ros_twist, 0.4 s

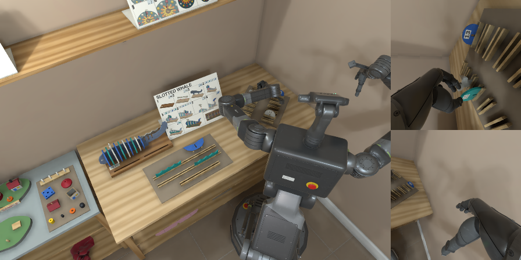R 409 -158 458, 0 0 -100, 100 0 0, 96, tips 15 -12 123, 21 106 124, 4 106 125, -13 107 122, -28 104 102. L 588 314 97, 6 65 -75, -99 10 1, 19, tips 15 -30 124, 24 -64 126, 7 -64 125, -10 -41 66, -22 -39 59. Base. Camera -738 172 1360, 56 26 -79, 37 -93 -4

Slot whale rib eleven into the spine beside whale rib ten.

right_twist: {linear: {x: 0.000, y: 0.002, z: 0.000}, angular: {x: 0.00, y: 0.00, z: 0.00}}
right_gripper: {position: 0.096}
right_thumb: {thumb_x: 0.000, thumb_y: 0.000, thumb_z: 0.000}
right_index: {index_x: 0.000, index_y: 0.000, index_z: 0.000}
right_middle: {middle_x: 0.000, middle_y: 0.000, middle_z: 0.000}
right_ring: {ring_x: 0.000, ring_y: 0.000, ring_z: 0.000}
right_little: {little_x: 0.000, little_y: 0.000, little_z: 0.000}
left_twist: {linear: {x: -0.001, y: 0.000, z: -0.009}, angular: {x: 0.00, y: 0.00, z: 0.00}}
left_gripper: {position: 0.019}
left_thumb: {thumb_x: 0.000, thumb_y: 0.000, thumb_z: 0.000}
left_index: {index_x: 0.000, index_y: 0.000, index_z: 0.000}
left_middle: {middle_x: 0.000, middle_y: 0.000, middle_z: 0.000}
left_ring: {ring_x: 0.000, ring_y: 0.000, ring_z: 0.000}
left_little: {little_x: 0.000, little_y: 0.000, little_z: 0.000}
cmd_vel: {linear: {x: 0.000, y: 0.000}, angular: {z: 0.000}}
